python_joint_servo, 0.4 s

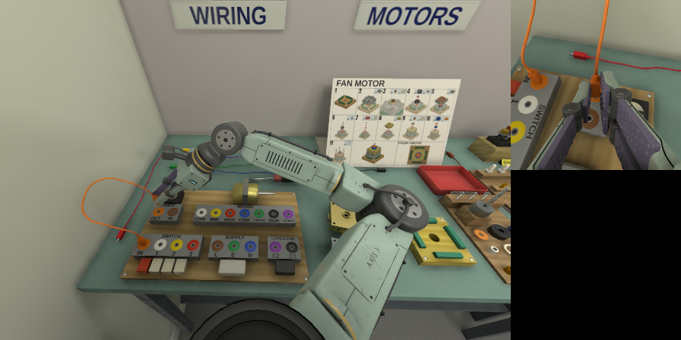R joints 51 85 -77 125 119 -60 147, 568 250 96, -17 75 -63, 98 22 0, 10. Torso joints 620. Base. Camera 239 2 504, 73 2 -69, 2 -100 0
arm.servo_j([0.899, 1.476, -1.339, 2.184, 2.079, -1.045, 2.563])
arm.gripper.move(0.010)
torso.move(0.620)
base.move(0.000, 0.000, 0.000)

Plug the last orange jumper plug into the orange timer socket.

arm.servo_j([0.863, 1.480, -1.369, 2.199, 2.029, -0.993, 2.612])
arm.gripper.move(0.000)
